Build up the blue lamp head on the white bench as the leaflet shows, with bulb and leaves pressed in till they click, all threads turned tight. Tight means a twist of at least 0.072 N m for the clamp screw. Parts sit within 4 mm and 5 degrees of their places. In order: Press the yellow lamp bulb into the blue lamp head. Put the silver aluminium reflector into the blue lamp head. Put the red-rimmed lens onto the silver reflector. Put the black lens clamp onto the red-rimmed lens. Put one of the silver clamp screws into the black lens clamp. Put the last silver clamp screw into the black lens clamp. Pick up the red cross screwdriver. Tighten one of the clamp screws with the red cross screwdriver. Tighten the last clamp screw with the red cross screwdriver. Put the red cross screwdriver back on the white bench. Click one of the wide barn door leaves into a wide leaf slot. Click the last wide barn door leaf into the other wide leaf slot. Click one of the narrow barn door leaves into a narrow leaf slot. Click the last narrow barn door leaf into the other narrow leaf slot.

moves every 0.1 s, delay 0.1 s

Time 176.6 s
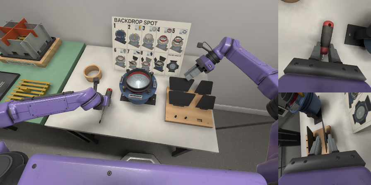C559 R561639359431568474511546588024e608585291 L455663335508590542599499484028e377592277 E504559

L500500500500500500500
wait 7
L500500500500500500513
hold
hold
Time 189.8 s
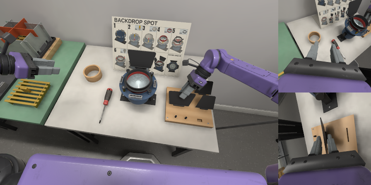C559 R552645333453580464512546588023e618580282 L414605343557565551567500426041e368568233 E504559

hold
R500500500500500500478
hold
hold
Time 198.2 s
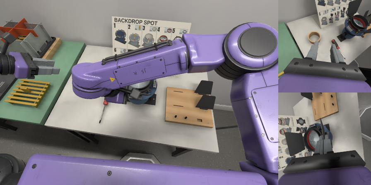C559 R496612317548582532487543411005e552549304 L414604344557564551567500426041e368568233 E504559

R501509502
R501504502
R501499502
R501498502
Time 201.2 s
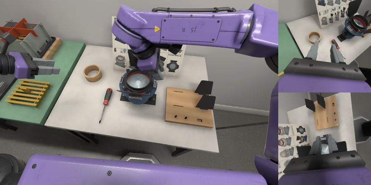C559 R522597329543590506487513402025e578542300 L414604343557564551567500426041e368568233 E504559

R559524529485499500500
R558527528485500500500
R557530527486500500500
R557532526486500500500
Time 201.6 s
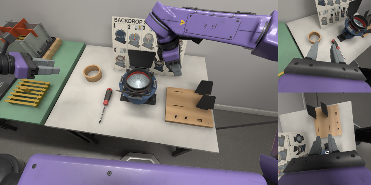C559 R541605339542590490488495401025e587546299 L414604343557565551567500426041e368568233 E504559

R556534525486499500500
R555536524485499500500
R554539523485499499500
R553541521485500499500
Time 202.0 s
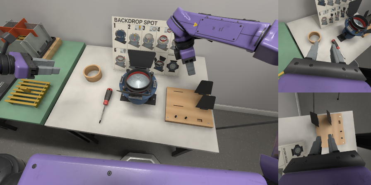C559 R559616348542587475488478403025e590551299 L414604343557565551567500426041e368568233 E504559

R551543517486499499500
R548544514487499499500
R540540509489499499500
R531533505491499498500
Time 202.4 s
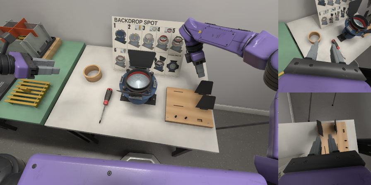C559 R577629354543581461488462408025e587560303 L414604343557565551567500426041e368568232 E504559

R518520502
R508510501
hold
R500501500500500500500
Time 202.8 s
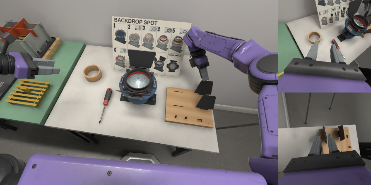C559 R585638355544577454488455412025e584567305 L414604343557565551567500426041e368568232 E504559

hold
hold
hold
R504506496
R508512493
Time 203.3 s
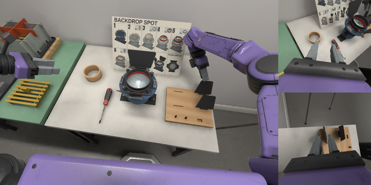C559 R585638356544577454488455412025e584568305 L414604343557565551567500426041e368568233 E504559

R511518489
R511519489
R509517490
R507513492
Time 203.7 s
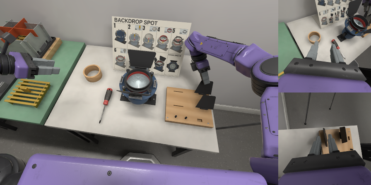C559 R588643353544577454488455412025e587569304 L414604343557565551567500426041e368568233 E504559

R504507495
hold
R501501499
R501500500500499500475
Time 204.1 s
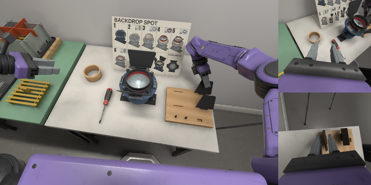C559 R590646351544577454488455412025e590570303 L414604343557565551567500426041e368568233 E504559

hold
hold
hold
hold
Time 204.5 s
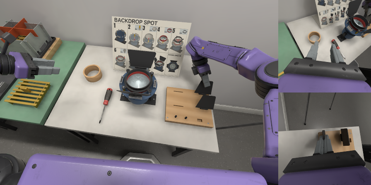C559 R590646351544577454488455412005e590570303 L414604343557565551567500426041e368568233 E504559

hold
R500490501
R498479501500499500500
R492464501501494500500
R483454500502488500500
R472447500502483500500
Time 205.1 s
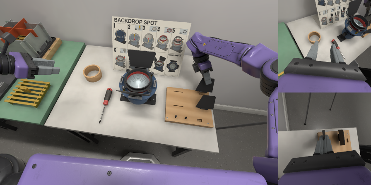C559 R588639351546578457492455411005e591567302 L414604343557565551567500426041e368568232 E504559

R463444499502480500500
R456446499502479500500
R451448498502478500500
R447451498502478500500
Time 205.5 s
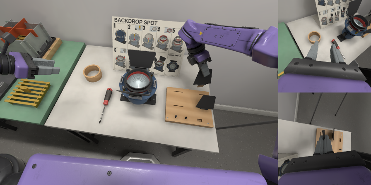C559 R576622351554579471512458410005e590553300 L414604343557565551567500426041e368568233 E504559

R444453498502478500500
R442456499502478501500
R440459499502478501500
R439461498502478501500
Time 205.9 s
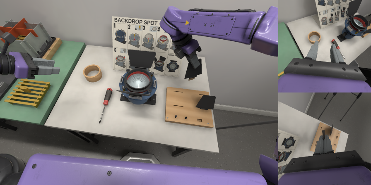C559 R558606350559579487535460415005e583542299 L414604343557565551567500426041e368568233 E504559

R437462498502478501500
R436464498502478501500
R434466498502478502500
R433470498502478502500
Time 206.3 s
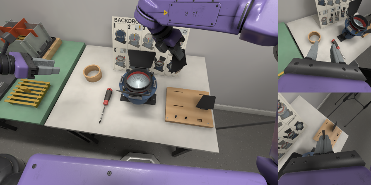C559 R537594350560580504555462426005e571535297 L414604343557565551567500426041e368568233 E504559

R432472498502478502500
R430477498502478502500
R429481498502478502500
R427489497501477502500
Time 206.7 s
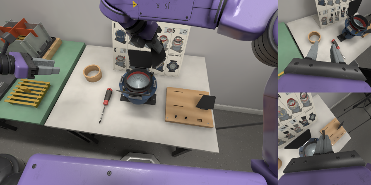C559 R515585349555581520573465441005e558531295 L414604343557565551567500426041e368568233 E504559

R426497497501477502500
R428511497501477503500
R433525498502477503500
R446542499502477503500
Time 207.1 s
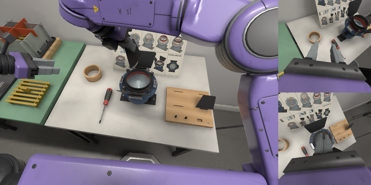C559 R491584347546582534586467462005e543533293 L414604343557565551567500426041e368568233 E504559

R459553500501477503500
R474554500501481503500
R485547500500487503500
R494530500500493502500
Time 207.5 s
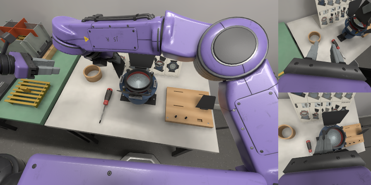C559 R477600347535582545594470483005e537542296 L414604343557565551567500426041e368568232 E504559

hold
R500505500
hold
hold
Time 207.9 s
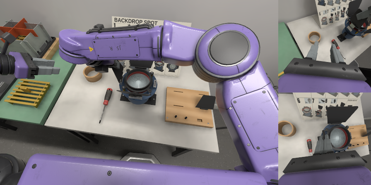C559 R476606347532583546595471487005e538546299 L414604343557565551567500426041e368568233 E504559

hold
Re502506503
Re505516508
Re507526512
Re507532513
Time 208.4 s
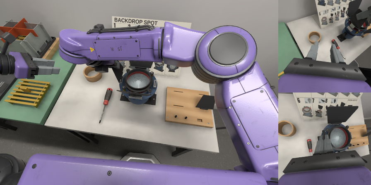C559 R476606347532583546595471487005e539548300 L414604343557565551567500426041e368568233 E504559

Re506533511
Re503533509
Re502533507
Re501531505
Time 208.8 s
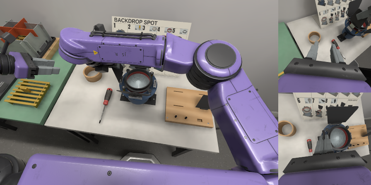C559 R476606347532583546595471487005e541558303 L414604343557565551567500426041e368568232 E504559

Re500531503
R501502500
R500503499501500499500
R500504499
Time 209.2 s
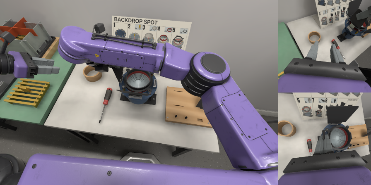C559 R476605347532583546595471487005e541567305 L414604343557565551567500426041e368568232 E504559

R500504499
R501503499
R502502500
hold
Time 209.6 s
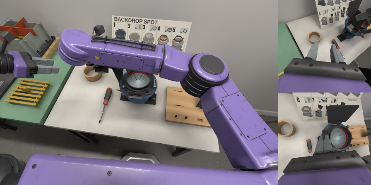C559 R476606347532582546595470487005e540568305 L414603343557565551567500426041e368568233 E504559

R502501499
R500501499500500498500
R497502500499500494500
R494503501499500490500
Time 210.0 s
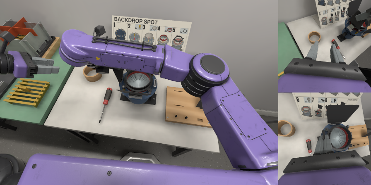C559 R476607347533582546594470487005e541568305 L414603343557565551567500426041e368568233 E504559

R491504501498500488500
R493503501499500490500
hold
hold
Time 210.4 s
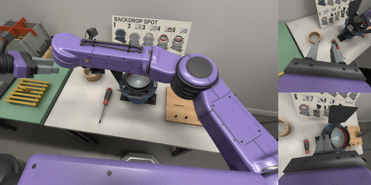C559 R474608347543578545590458487005e533566302 L414603343557565551567500426041e368568233 E504559

hold
hold
hold
R500503500
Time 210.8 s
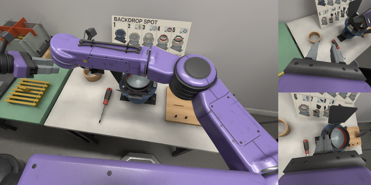C559 R474608347543578545590458487005e531566301 L414603343557565551567500426041e368568233 E504559

R500506500
R500509500
R500510500
R500510500
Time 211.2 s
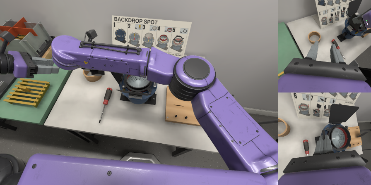C559 R474610347543578545590458487005e531567301 L414603343557565551567500426041e368568233 E504559

R501510500
hold
hold
R502503501
R502498501
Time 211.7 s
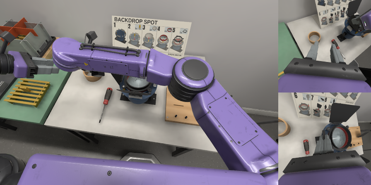C559 R473611348543578546590458487005e531568302 L414603344557564551567500426041e368568233 E504559

R502497501
hold
hold
hold
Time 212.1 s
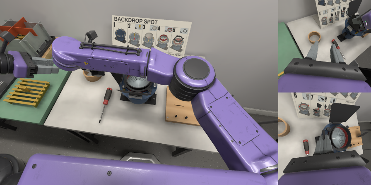C559 R474610347543578545590457487005e532567301 L414603343557565551567500426041e368568232 E504559

R501499499
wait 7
R501500499500500500517
hold
hold
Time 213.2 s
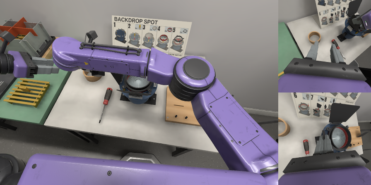C559 R474610347543578545590458487017e532567301 L414603343557565551567500426041e368568232 E504559

R500500500
hold
hold
hold
